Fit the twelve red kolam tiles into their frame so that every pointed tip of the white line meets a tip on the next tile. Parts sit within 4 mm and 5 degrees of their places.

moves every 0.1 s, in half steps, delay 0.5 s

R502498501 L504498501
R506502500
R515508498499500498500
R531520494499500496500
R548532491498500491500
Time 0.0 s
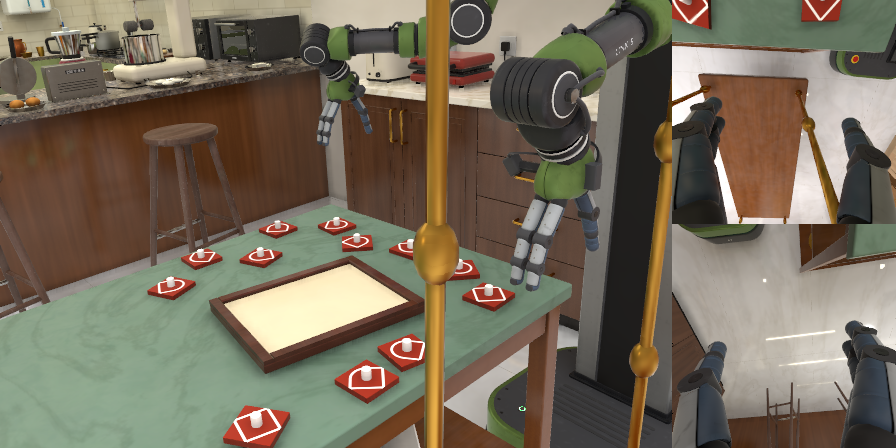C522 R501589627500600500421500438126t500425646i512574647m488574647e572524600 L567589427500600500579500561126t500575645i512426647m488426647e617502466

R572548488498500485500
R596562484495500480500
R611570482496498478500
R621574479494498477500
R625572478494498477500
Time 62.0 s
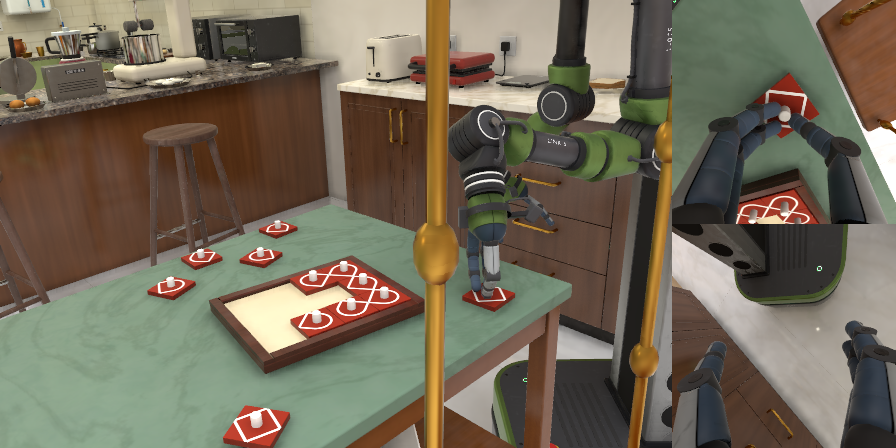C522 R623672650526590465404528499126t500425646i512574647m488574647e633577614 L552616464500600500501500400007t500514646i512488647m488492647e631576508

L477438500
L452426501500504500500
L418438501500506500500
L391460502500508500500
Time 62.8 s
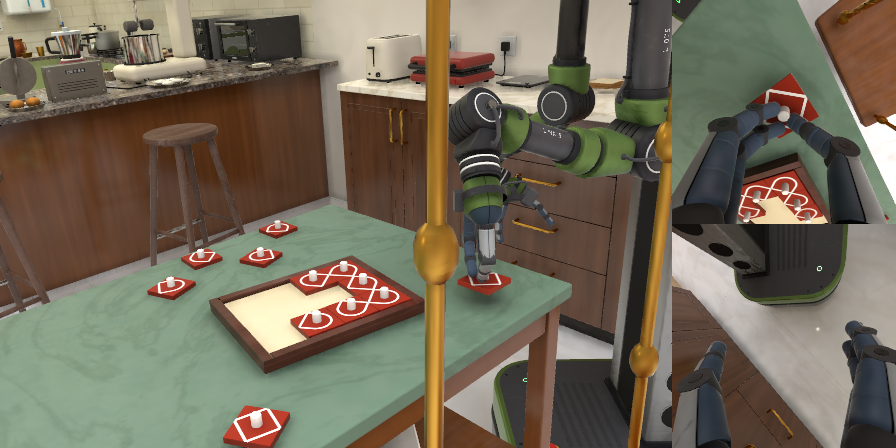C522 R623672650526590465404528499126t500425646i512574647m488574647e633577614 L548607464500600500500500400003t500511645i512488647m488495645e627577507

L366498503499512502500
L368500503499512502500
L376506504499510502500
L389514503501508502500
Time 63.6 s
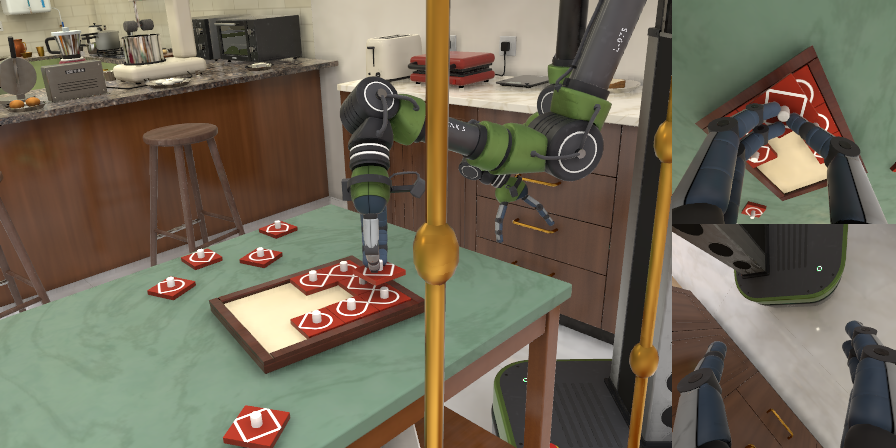C522 R623672650526590465404528499126t500425646i512574647m488574647e633577614 L506602464501600500489500401003t500511645i512488647m488495645e589570498

hold
hold
hold
L500502500502502501500
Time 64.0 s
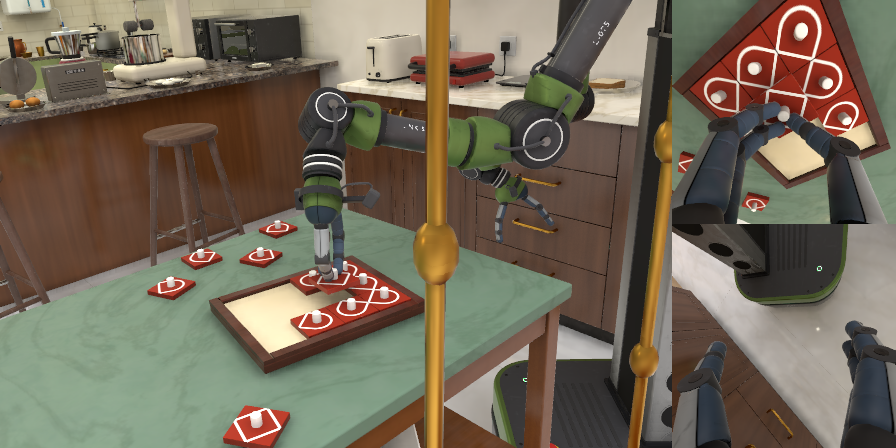C522 R623672650526590465404528499126t500425646i512574647m488574647e633577614 L490606465501600501485501401003t500511645i512488647m488495645e576564497

L500508500502504499500
L501514498
L501516498502502499500
L502514501
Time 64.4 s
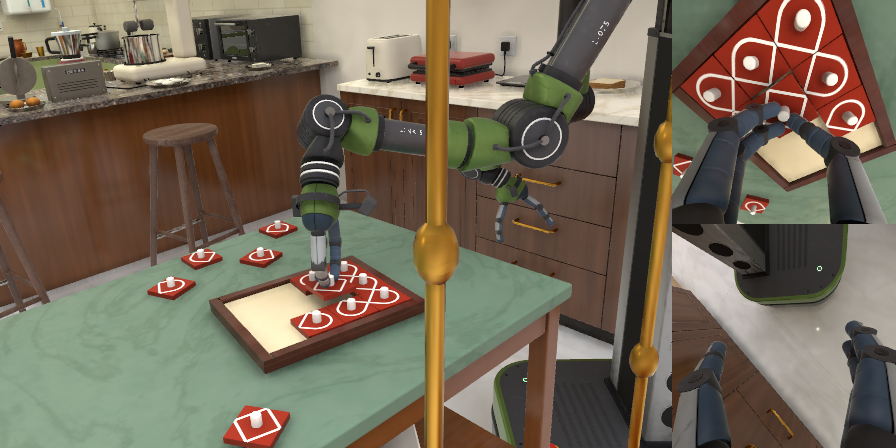C522 R623672650526590465404528499126t500425646i512574647m488574647e633577614 L489608465500600501484501401003t500511645i512488647m488495645e576564497

L504510501
L506508502
L506506502
L504504501
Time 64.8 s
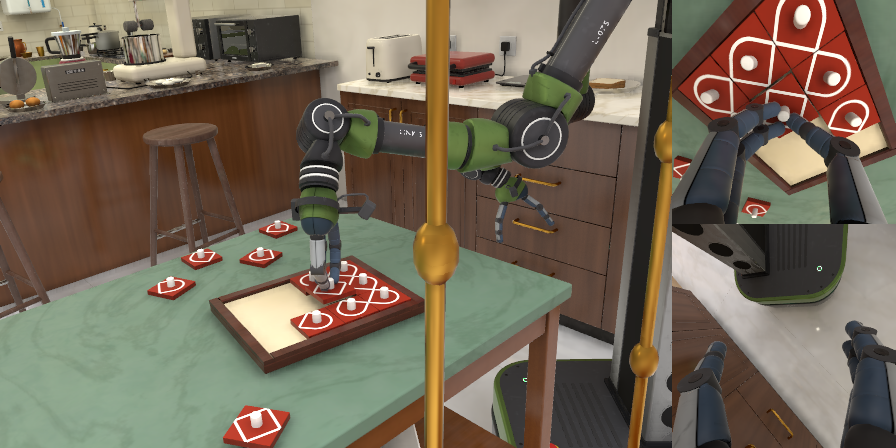C522 R623672650526590465404528499126t500425646i512574647m488574647e633577614 L489610465501600502483502402003t500511645i512488647m488495645e576564497

hold
hold
Lt500499500i500504499
Lt500501500i500500501
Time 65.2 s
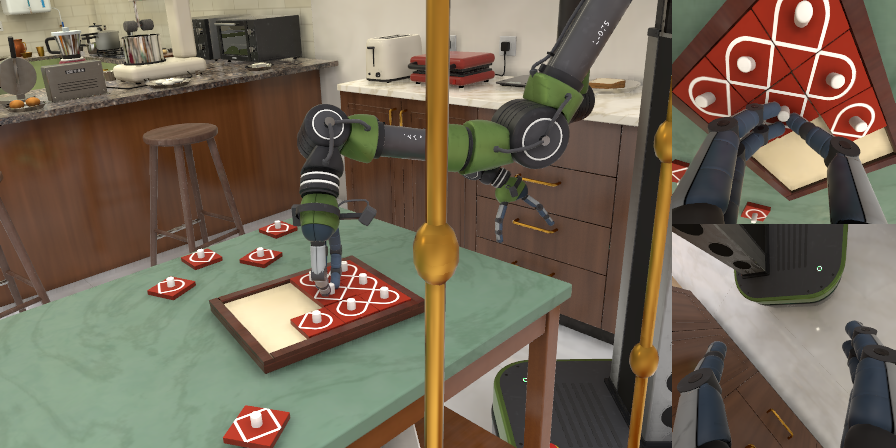C522 R623672650526590465404528499126t500425646i512574647m488574647e633577614 L489612465501600503483503402003t500511645i512488647m488495645e576564497

Lt500502500i500498500m500498500
Lt500503500i500497500m500497500
Lt500504500i500495500m500495500
Lt500509500i500491500m500489501
Lt500510500i500491499m500489501
Lt500510501i500492500
Lt500507501i500498500m500495501
Lt500505501i500502500
L502490501t500504501
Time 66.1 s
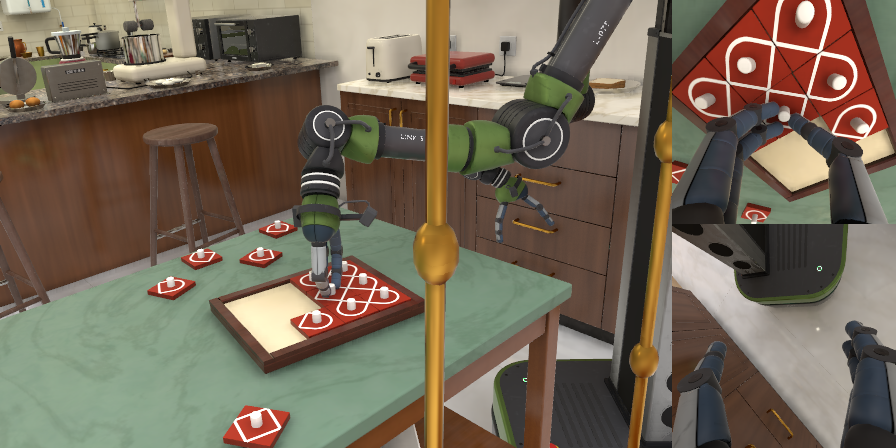C522 R623672650526590465404528499126t500425646i512574647m488574647e633577614 L489612465501600503483503402009t500514645i512485647m488491645e576564497

L502472501
L506448502500506500500t500500501
L514426508498518501500t500496500
L525428515498532501500
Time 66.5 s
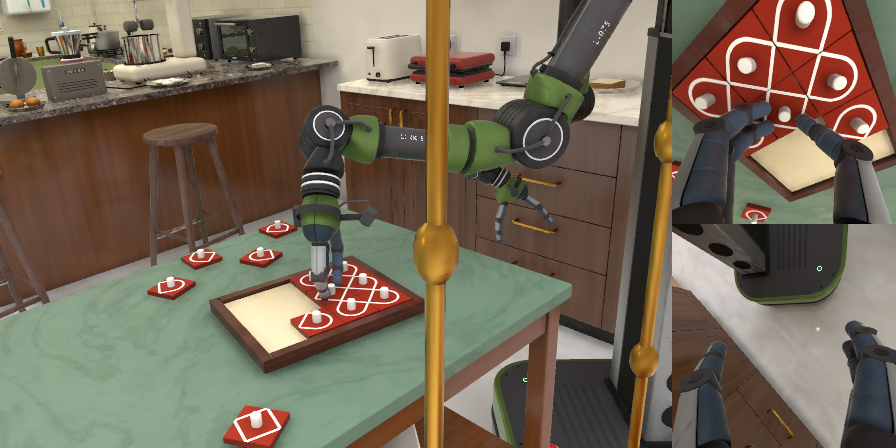C522 R623672650526590465404528499126t500425646i512574647m488574647e633577614 L489612465501600503483503402026t500523645i512477647m488481646e577564497

L535450525496546501500
L533476522496544501500
L523494515t500499500
hold
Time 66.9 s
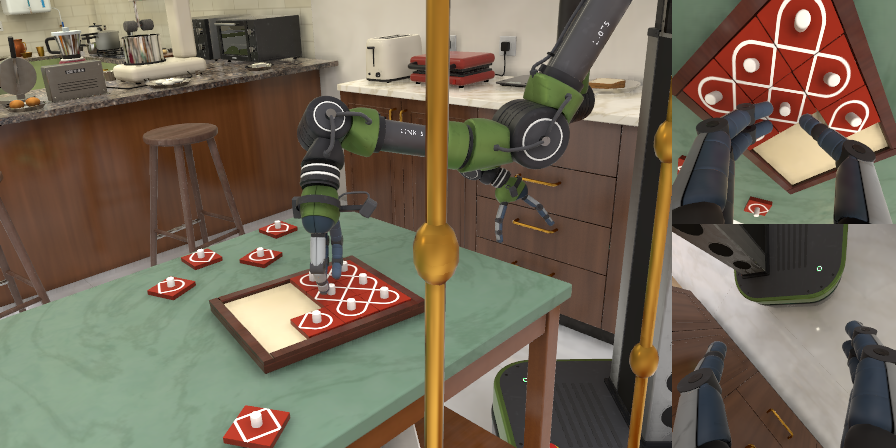C522 R623672650526590465404528499126t500425646i512574647m488574647e633577614 L490607465501600503481503402028t500525646i512480646m488480646e576564497

hold
hold
hold
B501500498
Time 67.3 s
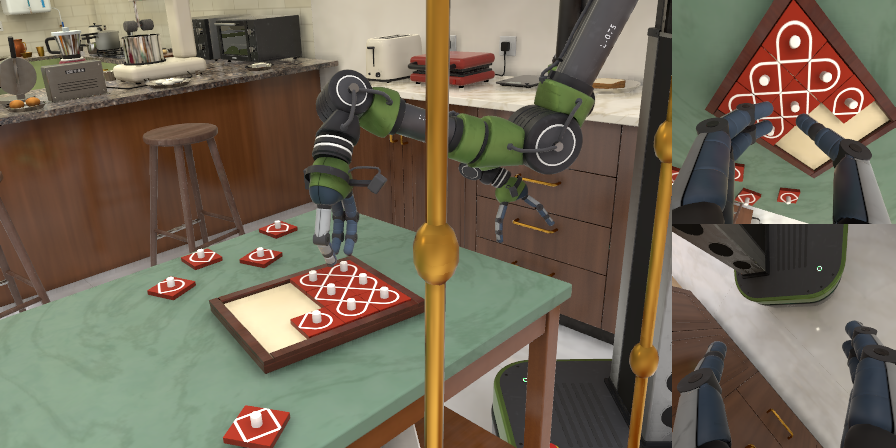C522 R623672650526590465404528499126t500425646i512574647m488574647e633577614 L495599469500600500458500409025t500522646i512480646m488480646e584568499

B507500489
B517499473
L498500501 B529497455
B537496443
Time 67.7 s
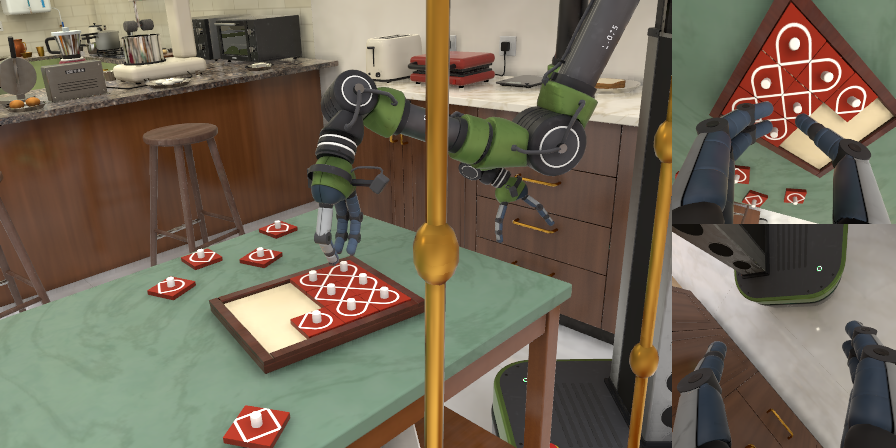C522 R623672650526590465404528499126t500425646i512574647m488574647e633577614 L495599469500600500456500410024t500521646i512480646m488480646e584568499

B541495438
B538496442
B530497453
B518498471
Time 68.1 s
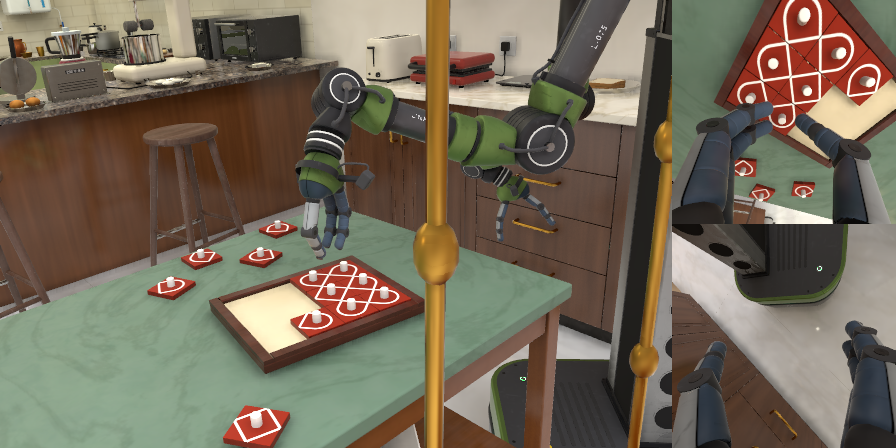C522 R624672651524590464404527504126t500425646i512574647m488574647e632577615 L487599477500600500452500412024t500521646i512480646m488480646e579568501

hold
hold
hold
hold
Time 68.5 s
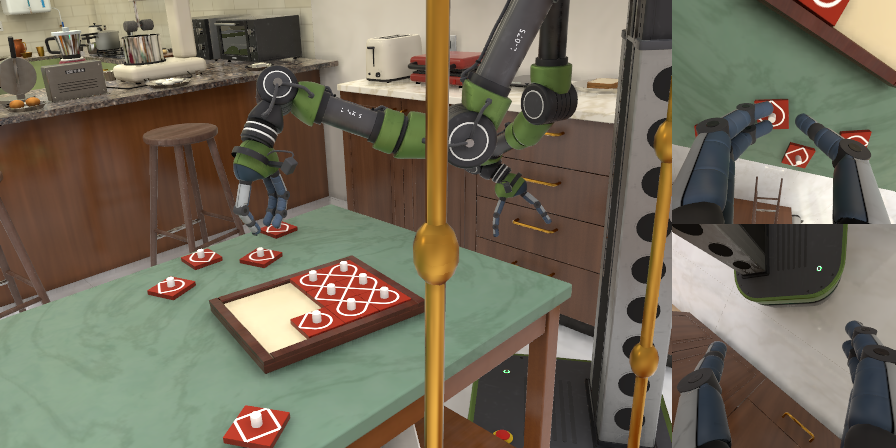C522 R623672658518590460406528520126t500425646i512574647m488574647e626577620 L458600510501600499438500422024t500521646i512480646m488480646e555568517

hold
hold
hold
hold
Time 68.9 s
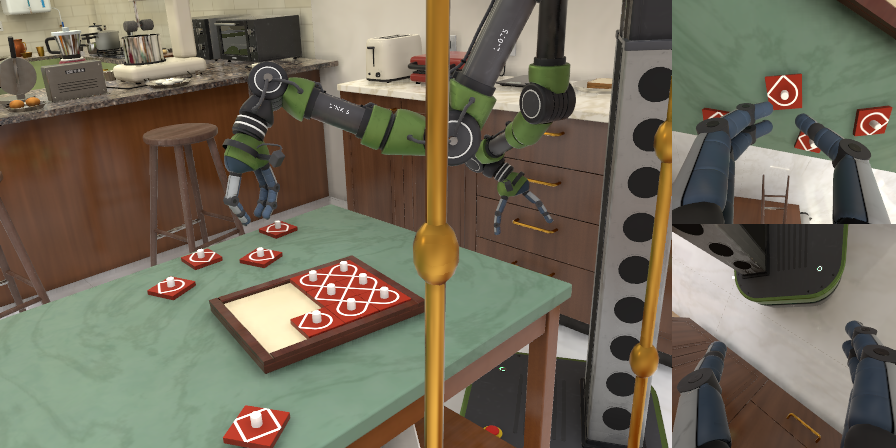C522 R624672659516590459407528523126t500425646i512574647m488574647e625577621 L455599516500600500435500424024t500521646i512480646m488480646e549568523

hold
hold
hold
hold
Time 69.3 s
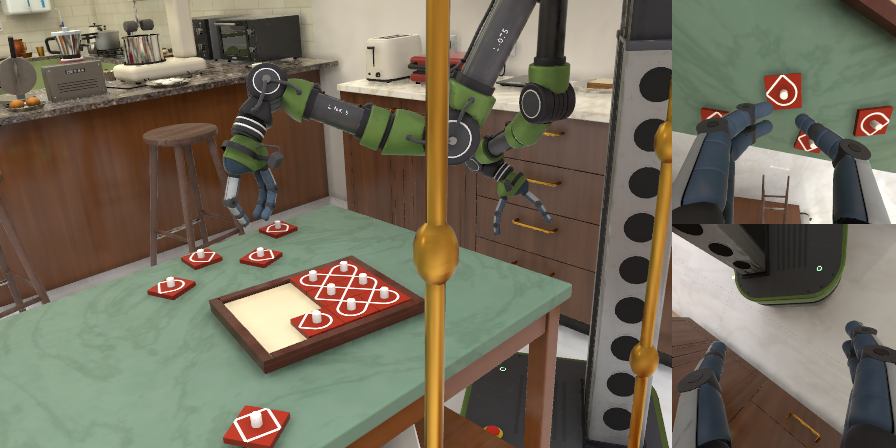C522 R624672660517590459407528523126t500425646i512574647m488574647e625577622 L454599516500600500435500424024t500521646i512480646m488480646e549568523

L502512501
L502526499
L502546499
L501556498
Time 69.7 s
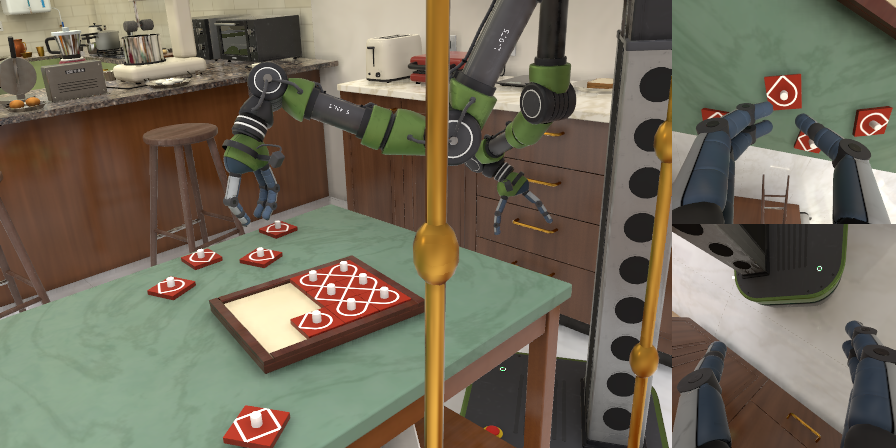C522 R624672659517590459407528523126t500425646i512574647m488574647e625577622 L455599516500600500435500424024t500521646i512480646m488480646e549568523

L502554499
L502544501
L502526501
hold
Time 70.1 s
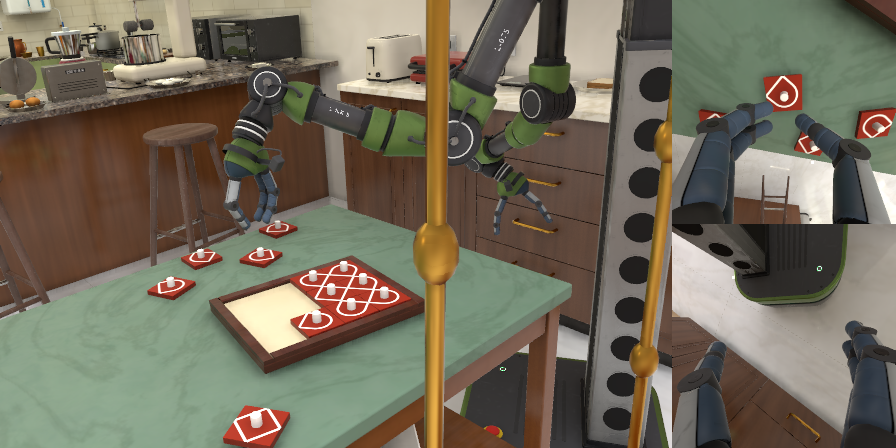C522 R624672660517590459407528523126t500425646i512574647m488574647e625577622 L455602516500600500435500424024t500521646i512480646m488480646e549568523

hold
hold
L502512499t500495500i500504500m500504500
L502524501502500501500m500505500
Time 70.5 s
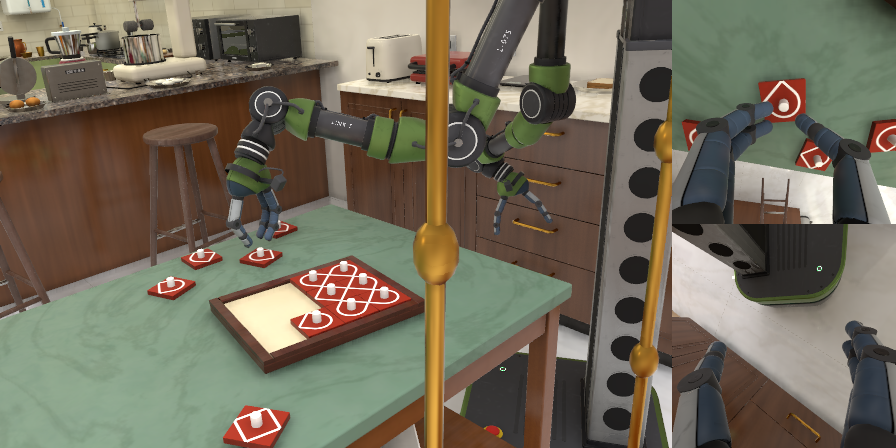C522 R624672659517590459407528523126t500425646i512574647m488574647e625577622 L455611516500600500435500424024t500521646i512480646m488480646e551569523

L502526501t500495500i500505500m500505500
L502520501t500495500i500505500m500505500
Lt500495500i500505500m500505500
Lt500495500i500505500m500505500
Lt500494500i500505500m500505500
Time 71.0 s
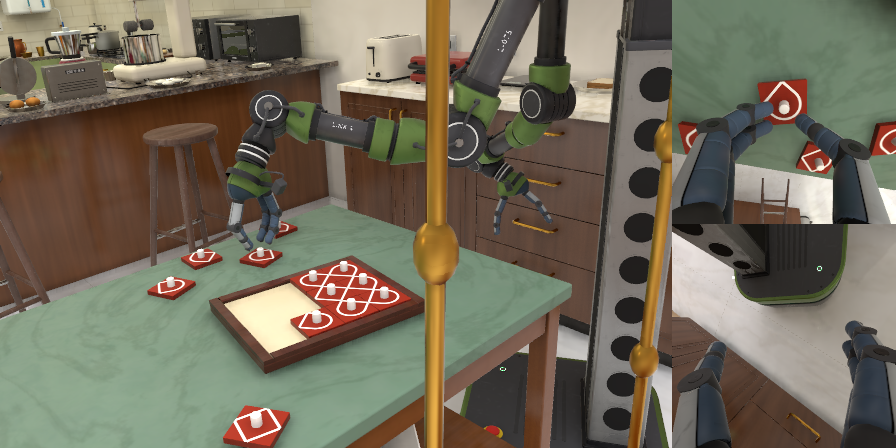C522 R624672659517590459407528523126t500425646i512574647m488574647e625577622 L455612516500600500435500424022t500520646i512481646m488481647e551569523

Lt500499500i500500499m500505500
Li500500499m500505500
Lt500496498i500503499m500501499
Lt500493498i500506499m500502499
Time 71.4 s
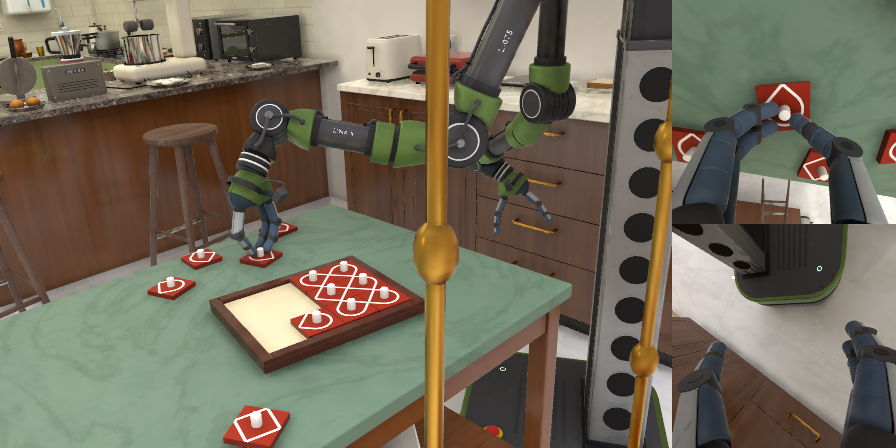C522 R624672659517590459407528523126t500425646i512574647m488574647e625577622 L455616516500600501435500424010t500514646i512486647m488487647e552570522

L502496499t500493498m500501499
L502480499i500507498
L501460496500498500500t500495498
L504438478500490500500
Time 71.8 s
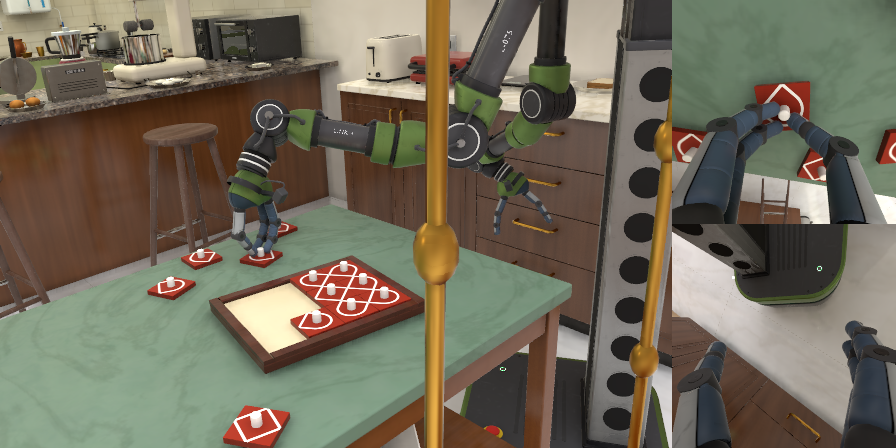C522 R624672659517590459407528523126t500425646i512574647m488574647e625577622 L455616516500600500435500424005t500512646i512487647m488493647e552570522

L509426455500482500500
L517436421500470500500
L522456396500460500500
L527480379500452500500
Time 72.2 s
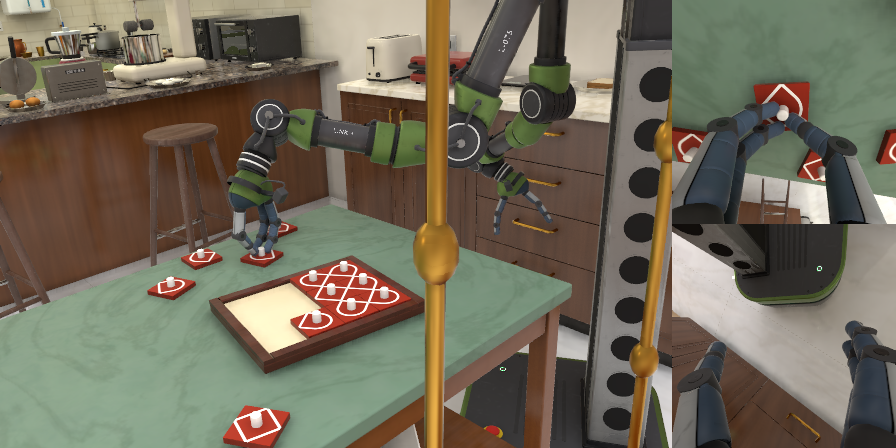C522 R624672659517590459407528523126t500425646i512574647m488574647e625577622 L455615516500600501435500424002t500509646i512487647m488494646e552570522

L527492372500448500500
L527498370500448500500
L527498370498448499500
L529500371499448498500
